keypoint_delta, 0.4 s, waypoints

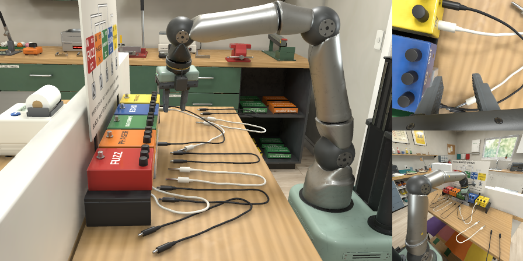R -55 296 979, -9 97 24, 94 0 35, 40. Camera 409, 1 35 94, 100 -3 0

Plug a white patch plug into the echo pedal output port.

R497499484510501516526501483
